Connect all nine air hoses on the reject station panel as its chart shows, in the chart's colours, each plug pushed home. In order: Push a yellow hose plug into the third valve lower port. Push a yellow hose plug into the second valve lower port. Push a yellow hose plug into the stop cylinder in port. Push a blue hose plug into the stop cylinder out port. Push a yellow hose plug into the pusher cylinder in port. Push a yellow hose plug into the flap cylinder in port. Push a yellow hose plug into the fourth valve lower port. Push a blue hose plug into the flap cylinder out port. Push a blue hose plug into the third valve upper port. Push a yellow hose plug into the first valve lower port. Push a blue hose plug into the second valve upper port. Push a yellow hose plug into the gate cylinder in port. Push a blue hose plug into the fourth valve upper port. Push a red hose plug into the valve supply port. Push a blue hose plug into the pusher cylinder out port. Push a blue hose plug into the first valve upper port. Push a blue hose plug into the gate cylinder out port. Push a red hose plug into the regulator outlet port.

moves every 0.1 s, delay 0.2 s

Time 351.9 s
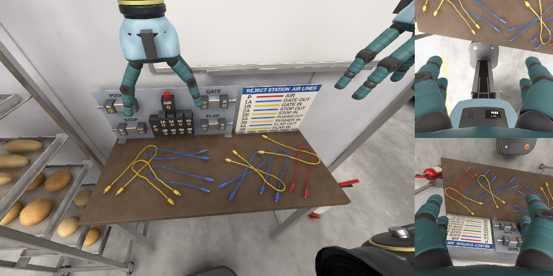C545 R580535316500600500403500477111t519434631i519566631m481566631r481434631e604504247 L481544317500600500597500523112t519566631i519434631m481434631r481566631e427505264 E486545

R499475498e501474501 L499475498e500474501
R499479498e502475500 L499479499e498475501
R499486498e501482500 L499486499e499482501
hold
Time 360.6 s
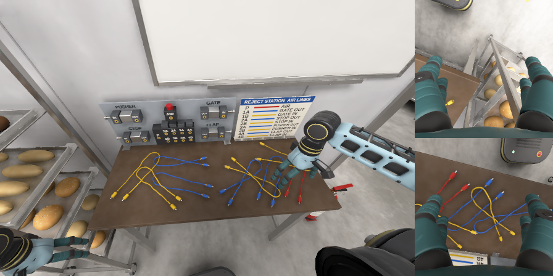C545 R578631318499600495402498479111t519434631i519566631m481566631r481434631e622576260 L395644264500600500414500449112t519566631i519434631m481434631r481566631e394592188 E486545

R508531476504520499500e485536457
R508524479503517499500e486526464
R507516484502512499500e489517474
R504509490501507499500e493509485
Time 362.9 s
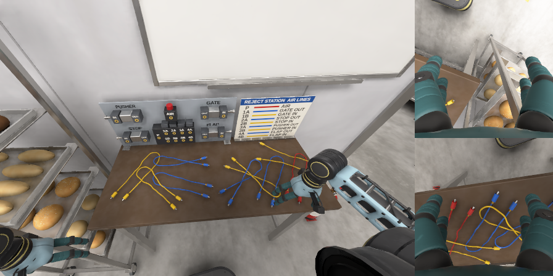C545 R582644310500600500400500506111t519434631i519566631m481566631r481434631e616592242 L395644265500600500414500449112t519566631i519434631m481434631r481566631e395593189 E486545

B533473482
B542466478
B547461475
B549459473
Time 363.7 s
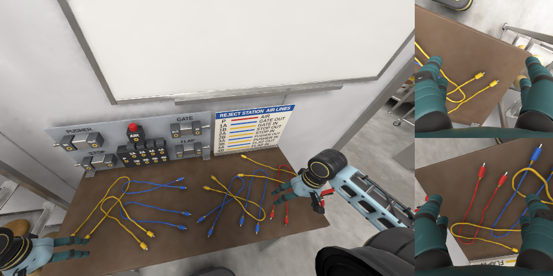C545 R582644309500600500400500506111t519434631i519566631m481566631r481434631e617592242 L395644264500600500414500449112t519566631i519434631m481434631r481566631e395592191 E486545

B520483489
hold
hold
hold
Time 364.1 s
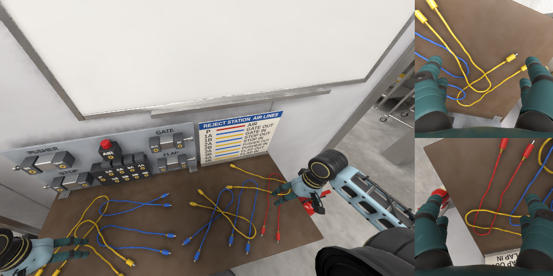C546 R581644308500600500400500506111t519434631i519566631m481566631r481434631e615592239 L394644263500600499414500449112t519566631i519434631m481434631r481566631e394592186 E486545

hold
hold
L501500503
hold
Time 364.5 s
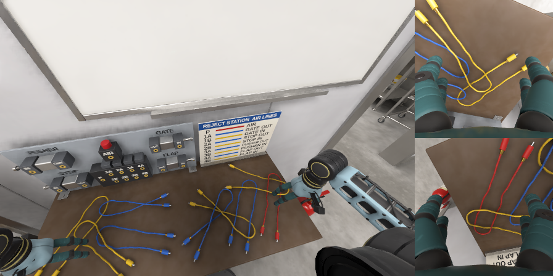C545 R582644310500600500400500506111t519434631i519566631m481566631r481434631e616592242 L395644265500600500414500449112t519566631i519434631m481434631r481566631e395592189 E486545

hold
hold
hold
hold
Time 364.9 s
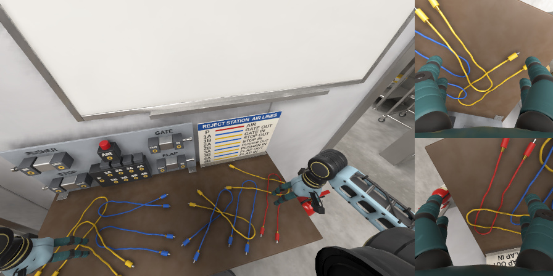C545 R582644310500600500400500506111t519434631i519566631m481566631r481434631e616592241 L395644265500600500414500449112t519566631i519434631m481434631r481566631e394592188 E486545

hold
E502502
E516518
E538542
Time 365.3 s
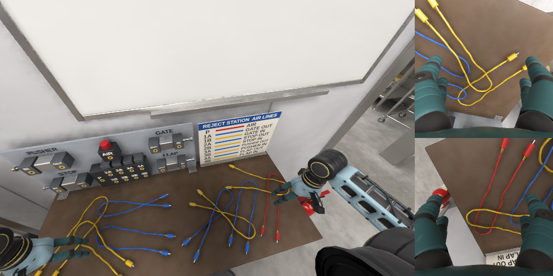C545 R582644310500600500400500506111t519434631i519566631m481566631r481434631e616592241 L395644265500600500414500449112t519566631i519434631m481434631r481566631e394592188 E486545

E556563
E558564
E541545
hold
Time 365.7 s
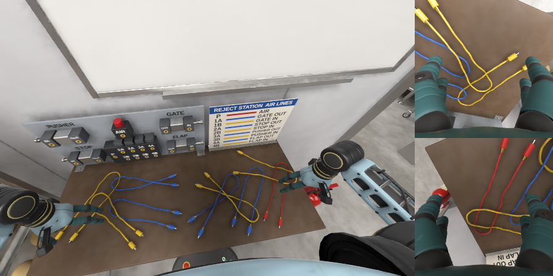C557 R595640296500600500403500524111t519434631i519566631m481566631r481434631e616588223 L403640286500600500406500465112t519566631i519434631m481434631r481566631e389589211 E497557

hold
hold
hold
hold
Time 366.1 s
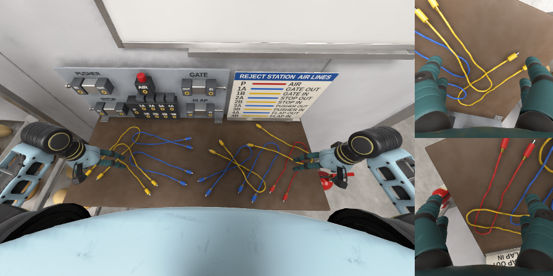C562 R600639290500600500405500531111t519434631i519566631m481566631r481434631e615587215 L407639294500600500404500473112t519566631i519434631m481434631r481566631e388587220 E501562

hold
Rt500507500i500493500m500493500r500507500 L509502497500502500500t500493500i500507500m500507500r500493500
Rt500512500i500488500m500488500r500512500 L518505495500506500500t500488500i500512500m500512500r500488500
Rt500511500i500488500m500488500r500511500 L527508494500518500500t500488500i500512500m500512500r500488500
Rt500511500i500489500m500489500r500511500 L530509493500531500500t500489500i500511500m500511500r500489500
Rt500511500i500489500m500489500r500511500 L530509493500541500500t500489500i500511500m500511500r500489500
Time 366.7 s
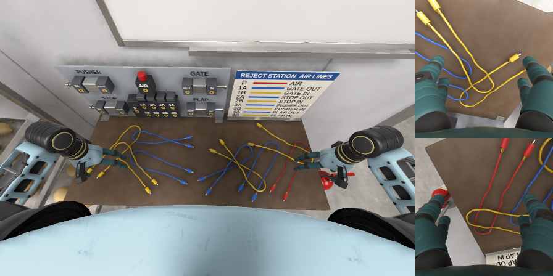C562 R600639290500600500405500531098t519443631i519558632m481558632r481442632e615587215 L411640293500600500403500477099t519557631i519442631m481442631r481558632e387587221 E501562

Rt500511496i500489497m500489497r500511498 L529509493500546499500t500489495i500511497m500511497r500489497
Rt500511490i500489492m500489492r500511493 L526508494500548499500t500489489i500511492m500511492r500489492
Rt500516482i500487485m500487485r500512486 L524508494500549499500t500484482i500514485m500514485r500487485
Rt500514484i500485483m500485483r500515483 L523508494500549499500t500486485i500515483m500515483r500485483e490486521
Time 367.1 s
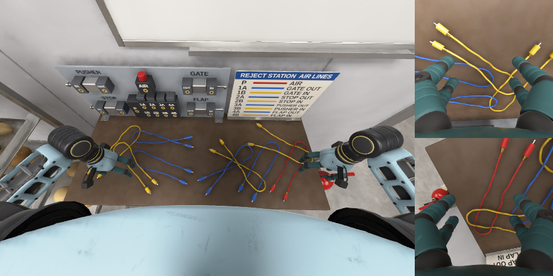C562 R599639290500600500405500531068t519458628i519543629m481543629r481456630e615587215 L422643291499600500405499531068t519541627i519457629m481457629r481543629e383581226 E501562

Rt500511488i500487486m500487486r500513485 L523508494500549499500t500489489i500513486m500513486r500487486e492489521
Rt500509493i500490490m500490490r500510489 L522509494500549499500t500491494i500509490m500509490r500490490e496495520
Rt500509496i500491494m500491494r500509493 L521510495500549499500t500492496i500509494m500509494r500491494e499501517
Rt500504499i500492497m500492497r500509497 L521511495500549499500t500493498i500509497m500509497r500491497
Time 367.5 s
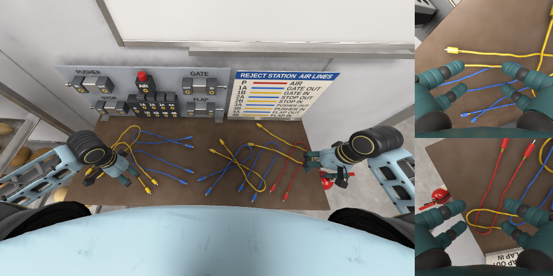C562 R600639290500600500405500531039t519473611i519529613m481529613r481471614e615587215 L429646289499600500433500574039t519527612i519471613m481471613r481529613e380577233 E501562

Rt500501500i500498500m500498500r500502500 L521512495500548499500t500497499i500502499m500502499r500498499
Rt500506497i500494496m500494496r500506496 L522513495500548499500t500494497i500505496m500505496r500495496
Rt500503500i500497500m500497500r500503500 L522516495500548499500t500499501i500503500m500503500r500497500
Rt500504498i500492496m500492496r500508496 L523519494500547499500t500497499i500507497m500507497r500493497
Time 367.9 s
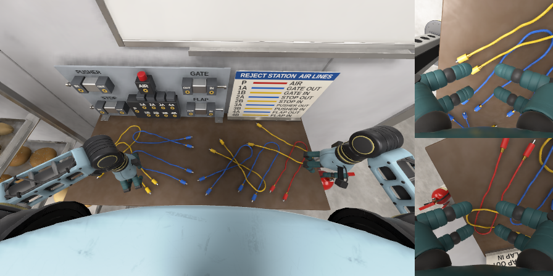C562 R599639290500600500405500531026t519479609i519522610m481522610r481478610e615587215 L436650287500600500485500599025t519519609i519479609m481479609r481521609e381581238 E501562

Rt500499501i500499501m500499501r500501501 L523522494501544500500t500495497i500511494m500511494r500489494
Rr500500501 L521522494501532500500t500501501i500500501m500500501r500500501
L518519495500520499500
Rt500500501 L511512497e509513498
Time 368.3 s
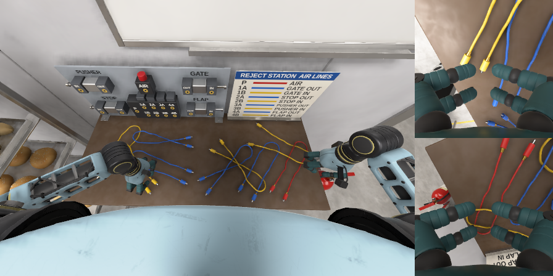C562 R599639290500600500405500531018t519482608i519517608m481517608r481483608e615587215 L445658286499600500543500590011t519514606i519487605m481487605r481513605e385588241 E501562

L505506498
hold
L500500499501500500500
hold
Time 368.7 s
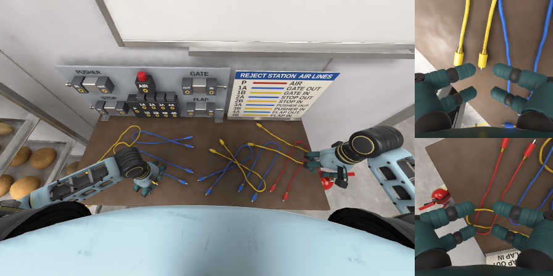C562 R599639290500600500405500531019t519482609i519518609m481518609r481482609e615587215 L448661285500600499550500587019t519518609i519482609m481482609r481518609e387592240 E501562

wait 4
R499499499
hold
hold
hold
L491504504500503500500
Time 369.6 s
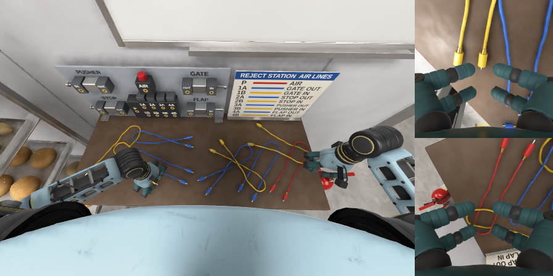C562 R599639290500600500405500531019t519482609i519518609m481518609r481482609e615587215 L448661285500600500550500587020t519518609i519482609m481482609r481518609e387592240 E501562

L483510509500507500500
L478519512500510500500
L479526512500510500500
L486528507500507500500
L493525503
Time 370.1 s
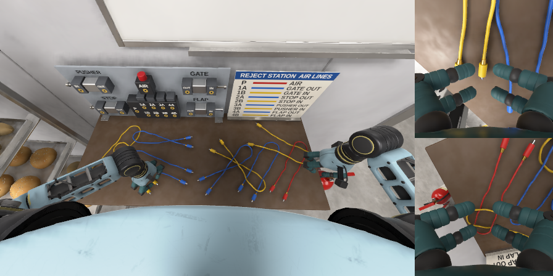C562 R599639290500600500405500531019t519482609i519518609m481518609r481482609e615587215 L442667289500600500558500581020t519518609i519482609m481482609r481518609e386590242 E501562

L498516500
hold
L500502499
L500502499t500495500i500505500m500504501r500495500
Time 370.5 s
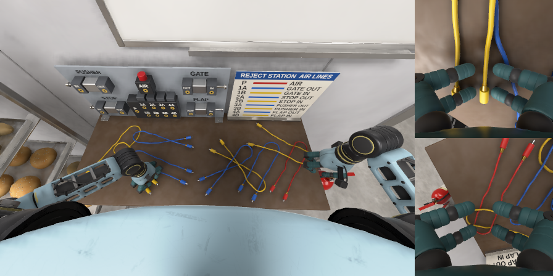C562 R599639290500600500405500531019t519482609i519518609m481518609r481482609e615587215 L440673290500600500561500580019t519518609i519482609m481483608r481518609e387591242 E501562

hold
Lt500495500i500505500m500504501r500495500
Lt500495500i500505500m500504500r500495500
Lt500496500i500504500m500499500r500501500
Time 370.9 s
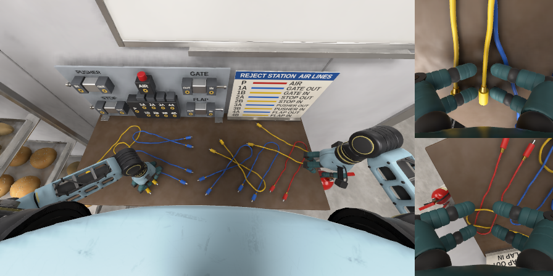C562 R599639290500600500405500531019t519482609i519518609m481518609r481482609e615587215 L440673290500600500561500580011t519513609i519486609m481486609r481514609e387591242 E501562

Lt500495500i500505500
Lt500495500i500505500
hold
Lt500501500i500501500
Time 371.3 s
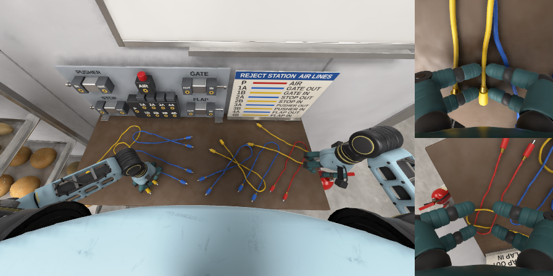C562 R599639290500600500405500531019t519482609i519518609m481518609r481482609e615587215 L440673290500600500561500580002t519509609i519490609m481486608r481514608e387591242 E501562

Lt500495497i500508495m500508496r500492496
Lt500491492i500514488m500515489r500485489
Lt500487489i500518483m500518485r500481485
Lm500517486
